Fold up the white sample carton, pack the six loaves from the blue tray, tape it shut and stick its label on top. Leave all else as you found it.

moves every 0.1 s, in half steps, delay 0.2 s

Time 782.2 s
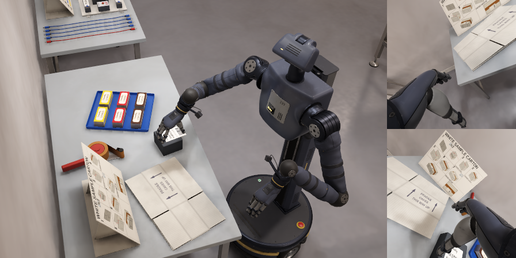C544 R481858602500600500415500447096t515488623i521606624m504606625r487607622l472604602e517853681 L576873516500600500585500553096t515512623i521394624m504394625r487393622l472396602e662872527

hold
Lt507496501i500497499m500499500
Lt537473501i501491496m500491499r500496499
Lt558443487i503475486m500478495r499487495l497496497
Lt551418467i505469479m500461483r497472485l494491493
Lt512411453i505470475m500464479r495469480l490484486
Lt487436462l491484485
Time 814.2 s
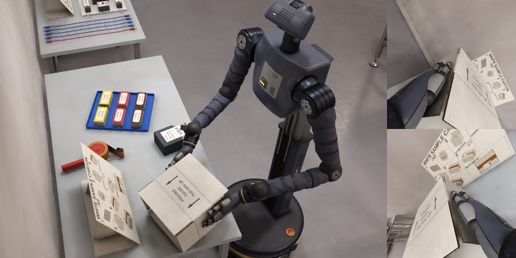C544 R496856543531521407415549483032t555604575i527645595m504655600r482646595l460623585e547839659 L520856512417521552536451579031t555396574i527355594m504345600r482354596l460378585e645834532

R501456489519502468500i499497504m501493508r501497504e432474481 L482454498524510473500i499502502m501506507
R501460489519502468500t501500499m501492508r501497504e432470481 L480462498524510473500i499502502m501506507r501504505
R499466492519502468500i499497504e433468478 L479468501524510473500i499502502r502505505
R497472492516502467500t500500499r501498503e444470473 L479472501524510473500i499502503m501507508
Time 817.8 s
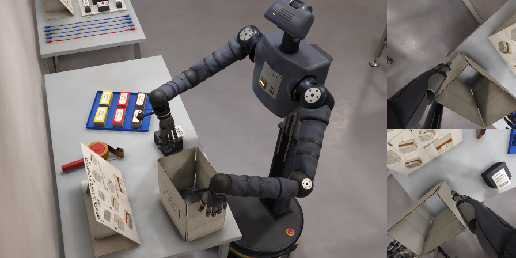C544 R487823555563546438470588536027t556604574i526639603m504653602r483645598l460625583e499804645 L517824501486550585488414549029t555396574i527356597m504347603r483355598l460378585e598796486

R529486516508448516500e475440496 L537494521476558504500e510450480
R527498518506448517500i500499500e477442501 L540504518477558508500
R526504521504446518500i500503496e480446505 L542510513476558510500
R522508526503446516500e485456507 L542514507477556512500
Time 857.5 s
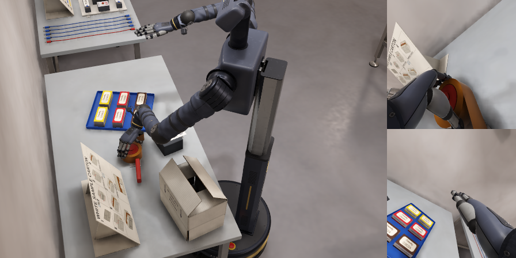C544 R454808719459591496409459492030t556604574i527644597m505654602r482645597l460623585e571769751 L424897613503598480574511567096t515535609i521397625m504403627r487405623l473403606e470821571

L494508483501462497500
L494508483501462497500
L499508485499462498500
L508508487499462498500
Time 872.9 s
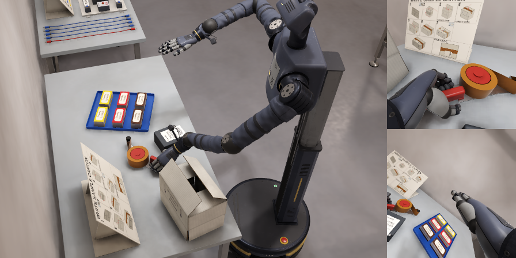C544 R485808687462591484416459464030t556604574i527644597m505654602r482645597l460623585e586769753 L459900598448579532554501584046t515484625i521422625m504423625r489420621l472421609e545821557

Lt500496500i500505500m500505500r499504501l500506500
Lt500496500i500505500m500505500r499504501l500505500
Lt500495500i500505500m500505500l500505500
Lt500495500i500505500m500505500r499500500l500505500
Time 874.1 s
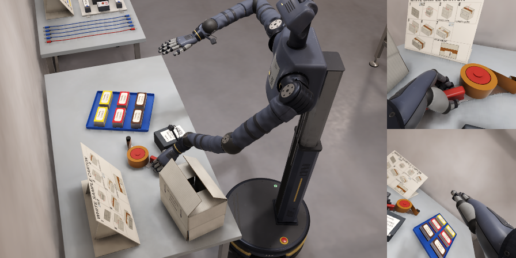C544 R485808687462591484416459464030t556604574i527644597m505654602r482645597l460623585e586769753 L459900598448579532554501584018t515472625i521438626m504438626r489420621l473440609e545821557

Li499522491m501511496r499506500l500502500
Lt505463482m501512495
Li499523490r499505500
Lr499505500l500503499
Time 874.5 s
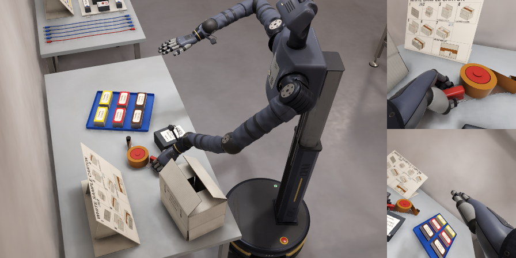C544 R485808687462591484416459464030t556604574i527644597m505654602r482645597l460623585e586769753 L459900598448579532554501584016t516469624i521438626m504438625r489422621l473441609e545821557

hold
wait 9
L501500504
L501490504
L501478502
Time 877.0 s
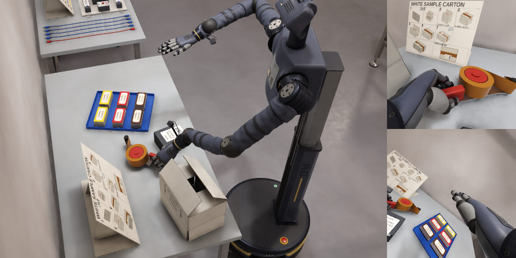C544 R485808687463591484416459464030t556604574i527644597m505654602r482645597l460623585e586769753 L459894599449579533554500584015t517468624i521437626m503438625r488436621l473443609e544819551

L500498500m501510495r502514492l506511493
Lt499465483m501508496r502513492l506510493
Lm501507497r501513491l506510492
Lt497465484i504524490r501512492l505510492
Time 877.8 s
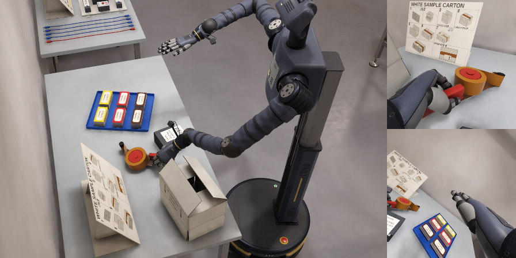C544 R485808687463591484416459464030t556604574i527644597m505654602r482645597l460623585e586769753 L459893599448578534554500584014t521470624i516439625m504442623r488451615l477460601e545819551

L502490499
L502478499r502507494
L500458500
L498440501r502507495e486480471
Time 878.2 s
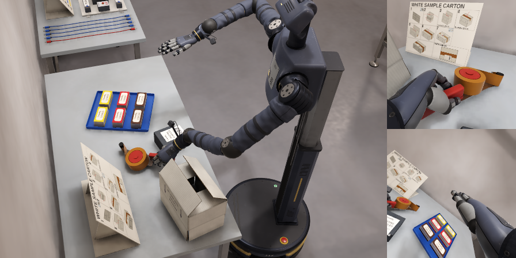C544 R485808687463591484416459464030t556604574i527644597m505654602r482645597l460623585e586769753 L459893599448578534554500584014t520470624i516439625m504442623r487453614l476461600e545819550

L500428500l506506494e484474465
L500422500e486476465
L500418500e487478468
L500418500e488476470
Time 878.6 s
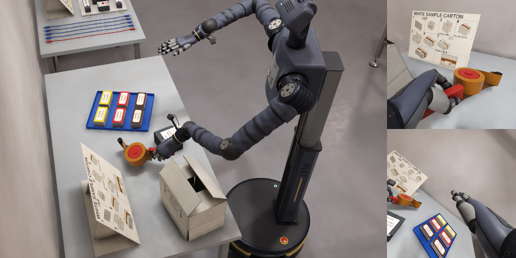C544 R485808687463591484416459464030t556604574i527644597m505654602r482645597l460623585e586769753 L459880599449579533554500584014t520469624i515438625m504442624r486454614l476462600e542816544

L500416500e487476475
L500416500e486476477
L500418500e487474479
L501418502e486474484
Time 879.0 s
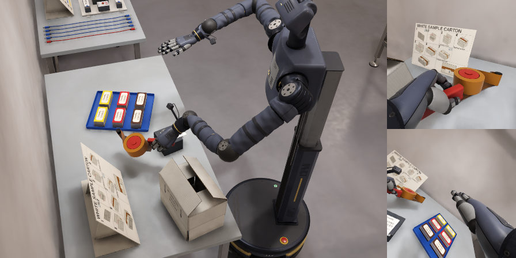C544 R485808687463591484416459464030t556604574i527644597m505654602r482645597l460623585e586769753 L459865599449579533554500584014t520469624i515438625m504442624r486454614l476462600e540811538

L500418500e487474486
L500418500e485472488
L500418500e484470491
L500418500
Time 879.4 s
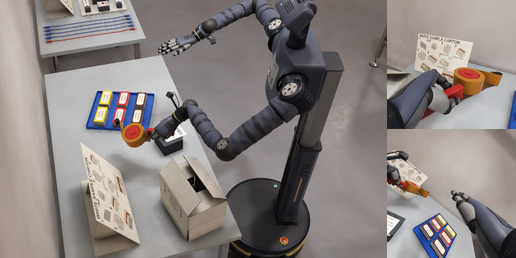C544 R485808687463591484416459464030t556604574i527644597m505654602r482645597l460623585e586769753 L459846599449579533554500584014t520469624i515438625m504442624r486454614l476462600e537805534

L500416500
L503418501
L503418501e482466498
L500418500e482462496
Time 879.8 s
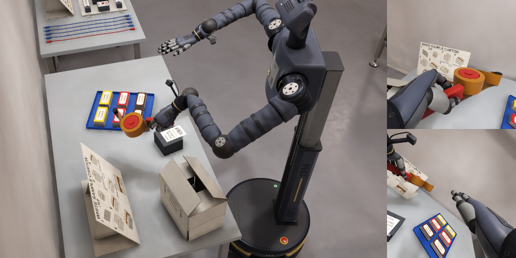C544 R485808687463591484416459464030t556604574i527644597m505654602r482645597l460623585e586769753 L459829599449579533554500584014t520469624i515438625m504442624r486454614l476462600e534799532

L500420500
L502430499
L502446499
L502464499
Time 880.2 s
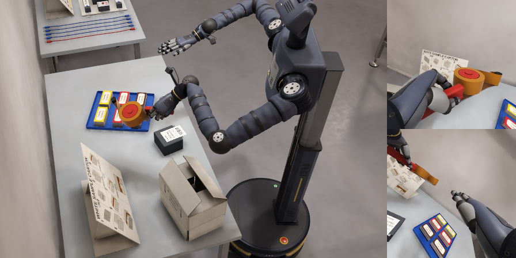C544 R485808687463591484416459464030t556604574i527644597m505654602r482645597l460623585e586769753 L459813599449579534554500584014t520469624i515438625m504442624r486454614l476462600e530792532

L503482501
hold
L500496500
hold
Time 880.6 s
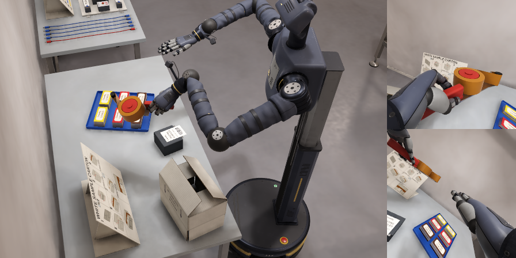C544 R485808687463591484416459464030t556604574i527644597m505654602r482645597l460623585e586769753 L459807599449579533554500584014t520469624i515438625m504442624r486454614l476462600e529789533

L502496499
hold
L504496499
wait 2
L502496499
hold
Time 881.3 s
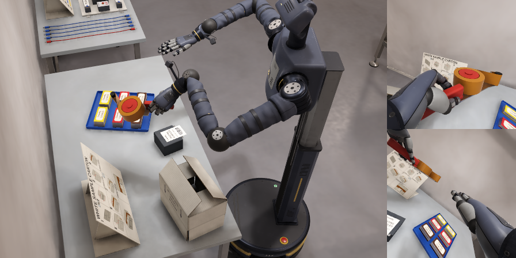C544 R485808687463591484416459464030t556604574i527644597m505654602r482645597l460623585e586769753 L459807599449579533554500584014t520469624i515438625m504442624r486454614l476462600e529789532

hold
B500500504
B500500517
B500500536
R500498494 L502498493 B500500552
B500500561
R499498492 B500500564
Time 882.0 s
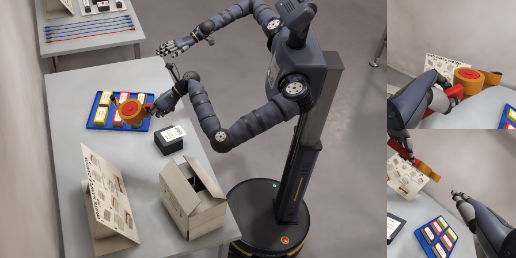C544 R482808681463591482418459460030t556604574i527644597m505654602r482645597l460623585e580769751 L460806592447579531550500587014t520469624i515438625m504442624r486454614l476462600e533789528

L503496497 B500500560
B500500550
B500500534
R503500508 L501496508 B500500516
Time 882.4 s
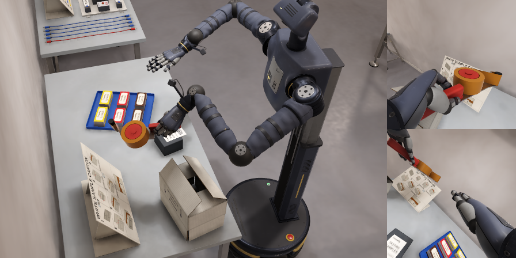C544 R472808653467591476427460445030t556604574i527644597m505654602r482645597l460623585e555769742 L467807562442579521533499594014t521469624i515438625m504442624r486454614l476462600e550789514

B504500512
R502500506 B510500525
L499498498499500503500 B517501544
B521501554
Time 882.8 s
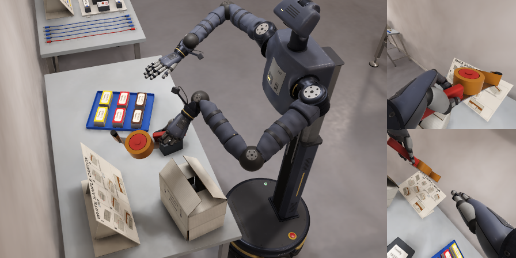C544 R470808643469591474431459440030t556604574i527644597m505654602r482645597l460623585e546769737 L471806552441579517527500596014t520469624i515438625m504442624r486454614l476462600e557789509

R495502487 L497502486 B521501553
B517501544
R506496504 B511500528
hold
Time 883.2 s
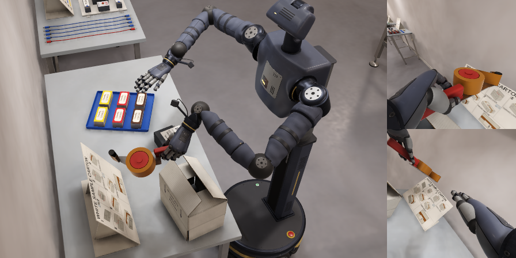C544 R459809618473591470440460431030t556604574i527644597m505654602r482645597l460623585e523769723 L474807528439579508513500599014t521469624i515438625m504442624r486454614l476462600e565789499

R507494515 L505490515
hold
hold
L500500494
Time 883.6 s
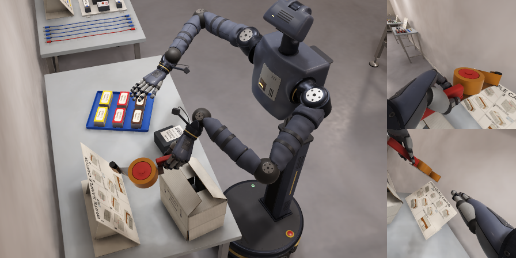C544 R457808610475591468443459428030t556604574i527644597m505654602r482645597l460623585e515769717 L476806521439579505508500600014t521469624i515438625m504442624r486454614l476462600e569789495

hold
hold
hold
hold
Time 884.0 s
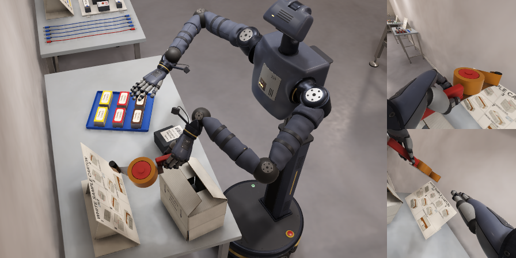C544 R457808610475591468443460428030t556604574i527644597m505654602r482645597l460623585e515769717 L476807521439579505508500600014t521469624i515438625m504442624r486454614l476462600e568789495

hold
hold
hold
L501494504500506500500
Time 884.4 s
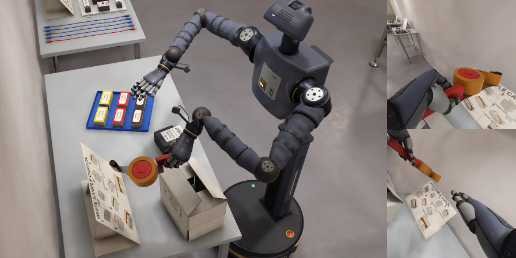C544 R457808611475591468443459428030t556604574i527644597m505654602r482645597l460623585e515769717 L476806521439579505508500600014t521469624i515438625m504442624r486454614l476462600e568789495

L501492510499512496500
L501488515498518494500
L499486517497524492500e501498497
L499484517496528489500e501498497
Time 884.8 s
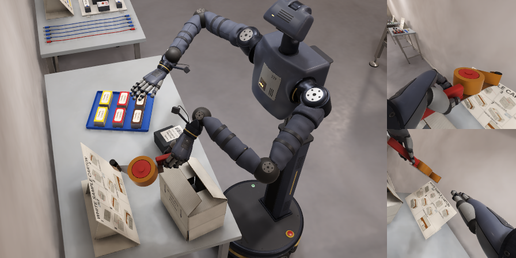C544 R457808611475591468443459428030t556604574i527644597m505654602r482645597l460623585e515769717 L476806521440580507511499599014t521469624i515438625m504442624r486454614l476462600e569789495

L501484521495534487500e499494498
L502478525493538485500e499488496
L503476528492544484500e495484498
L504472530490548482500e491480499
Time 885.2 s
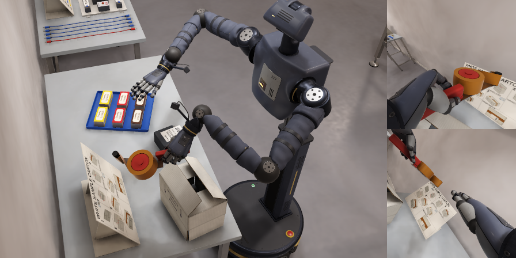C544 R457808611475591468443459428030t556604574i527644597m505654602r482645597l460623585e515769717 L476804526451585517532499595014t521469624i515438625m504442624r486454614l476462600e569787495

L504470530487550481500e488478502
L506468530483554481500e484472503
L507466532478558480500e479468507
L509466533474562479500e479466507
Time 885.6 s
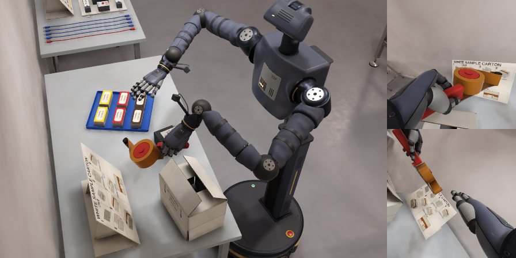C544 R457808611475591468443459428030t556604574i527644597m505654602r482645597l460623585e515769717 L477800532469592524558499581014t521469624i515438625m504442624r486454614l476462600e567784494

L511462532471564482500e476460510
L513458532466566486500e478458510
L512456530463570489500e479458512
L513454532461572492500
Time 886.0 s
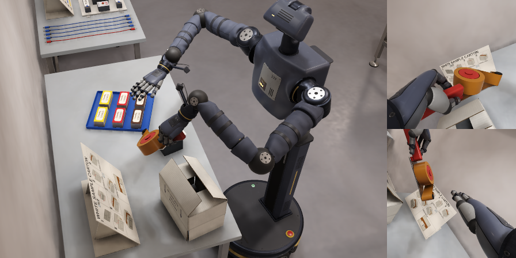C544 R457808611475591468443459428030t556604574i527644597m505654602r482645597l460623585e515769717 L480793539497599513590497544014t521469624i515438625m504442624r486454614l476462600e562776496

L515452531461572498500
L514450529461572505500
L514450529461572509500
L514452529464570512500
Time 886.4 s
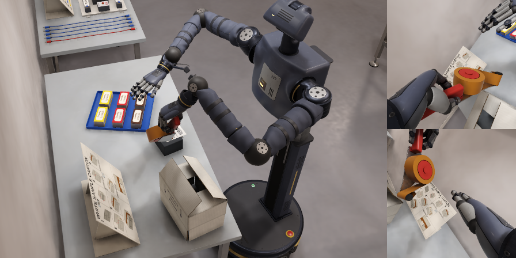C544 R457808611475591468443459428030t556604574i527644597m505654602r482645597l460623585e515769717 L482785544504599487600496501014t521469624i516438625m504442624r486454614l476462600e558767498

L513452527471566514500e504484494
L511452526476562517500e506492494
L510456524481556517500e506496494
L510458522485550518500
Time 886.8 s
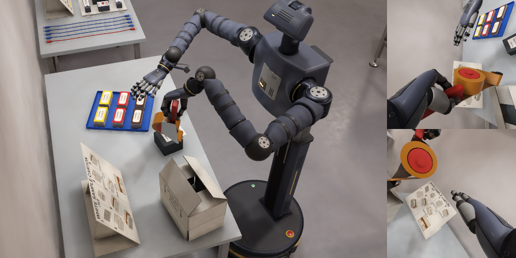C544 R457808611475591468443459428030t556604574i527644597m505654602r482645597l460623585e515769717 L484775549484591462587495451014t521469624i516438625m504442624r486454614l476461600e558761498

L508464518489544517500
L508466518492536513500
L507474515495530510500
L506478513497524510500
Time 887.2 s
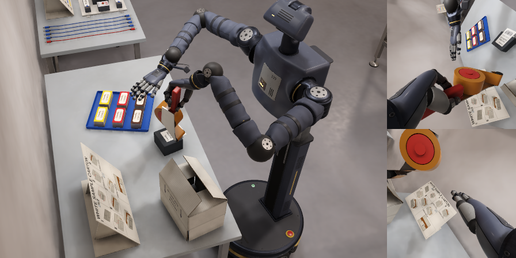C544 R457808611475591468443459428030t556604574i527644597m505654602r482645597l460623585e515769717 L485765554455581462559495419014t521469624i516438625m504442624r487454614l476461600e560760496

L505484509498516507500
L504488505499510503500
hold
hold
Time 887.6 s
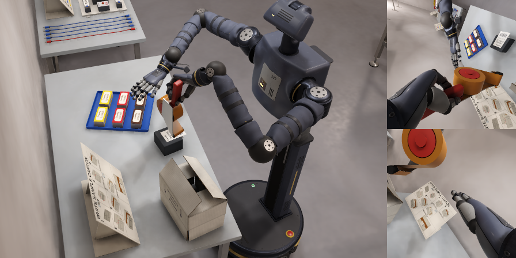C544 R457808611475591468443459428030t556604574i527644597m505654602r482645597l460623585e515769717 L485761557444577468545495411014t521469624i516438625m504442624r487454614l476461600e561760495

hold
R511506488 L503498501
R524516473
R545530451
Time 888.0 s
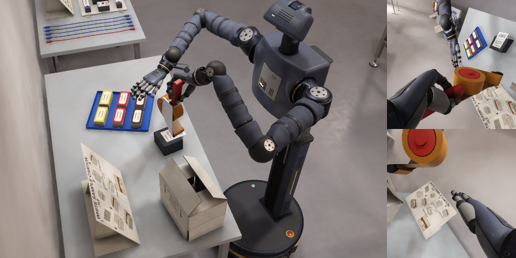C544 R457808611475591468443459428030t556604574i527644597m505654602r482645597l460623585e515769717 L485760557443576469542495409014t521469624i516438625m504442624r487454614l476461600e561760495

R558540436
R567548424
R572550419500498500500
R573550418
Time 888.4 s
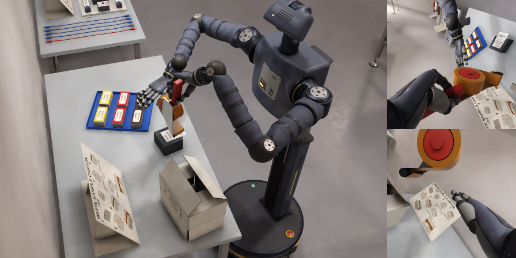C544 R463813603475591468443459428030t556604574i527644597m505654602r482645597l460623585e511776712 L485760558443576469542495409014t521469624i516438625m504442624r487454614l476461600e561760495

R573550418
R573552418e487582420
R573552418
R573552418
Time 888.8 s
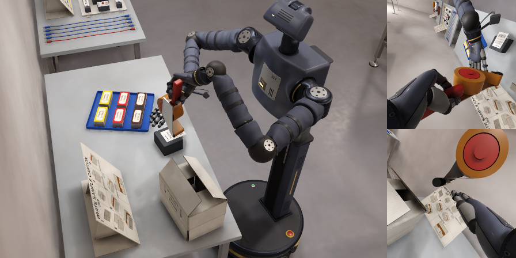C544 R480825584475591468444459428030t556604574i527644597m505654602r482645597l460623585e506793698 L485760557443576469542495409014t521469624i516438625m504442624r487454614l476461600e561760495

R573550418500498500500
R569550417e520566411
R565548419e525558411
R555546418e527550413
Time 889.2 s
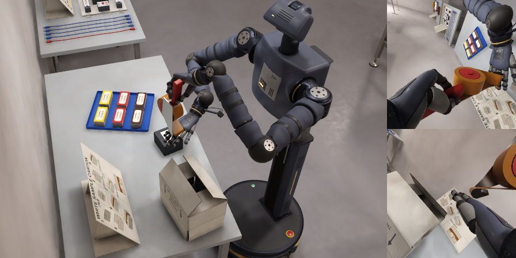C544 R495836566475591468444460428030t556604574i527644597m505654602r482645597l460623585e508810679 L485760557443576469542495409014t521469624i516438625m504442624r487454614l476461600e561760495

R540544419e527540417
R525540420e524528422
R517540425e522522429
R512546441e522518446
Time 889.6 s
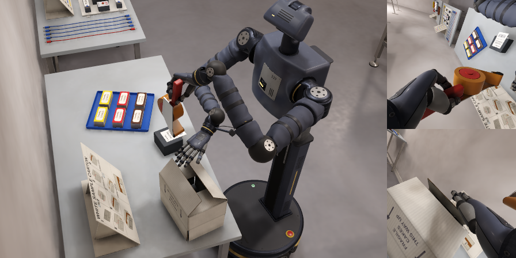C544 R506845551476592468444460427030t556604574i527644597m505654602r482645597l460623585e513821661 L485760557443576469542495409014t521469624i516438625m504442624r487454614l476461600e561760495

R507554459e523516467
R504562480e525516485 L501498504
R502566495e523516499 L500502506
R501566504 L497518516
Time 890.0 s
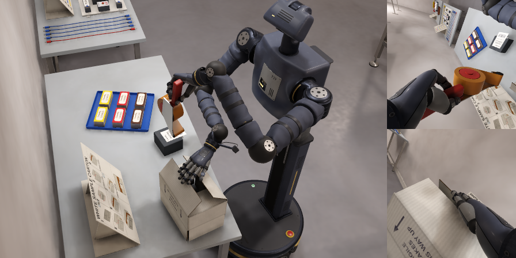C544 R509855536475592468444460427030t556604574i527644597m505654602r482645597l460623585e518825648 L485760557443576469542495409014t521469624i516438625m504442624r487454614l476461600e561760495

R501560504 L492534526
R501548502t502498502i499498502 L488552538502500499500
R499538503 L484564546
R499536504r500499501 L483570548
